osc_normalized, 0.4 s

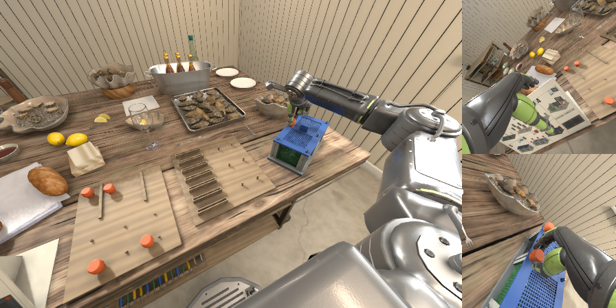R 535 -525 142, 0 -5 -100, 53 -84 4, 25, tips 13 27 124, 24 66 125, 6 69 125, -10 43 56, -22 42 51. L 354 412 324, 0 -1 -100, -100 0 0, 96, tips 15 12 123, 21 -106 124, 4 -106 125, -13 -107 122, -28 -104 102. Base. Camera 95 -35 545, 64 -30 -71, -42 -91 0

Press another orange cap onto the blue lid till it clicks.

[-0.002, 0.001, 0.132, 0.000, 0.000, 0.000, 0.16, 0.006, -0.053, 0.003, 0.001, 0.051, 0.002, 0.001, 0.039, 0.001, 0.001, -0.008, 0.020, -0.003, -0.005, 0.016, -0.002, 0.001, 0.000, 0.000, 0.000, 0.000, -1.00, 0.000, 0.000, 0.000, 0.000, 0.000, 0.000, 0.000, 0.000, 0.000, 0.000, 0.000, 0.000, 0.000, 0.000, 0.000, 0.000, 0.000, 0.000]
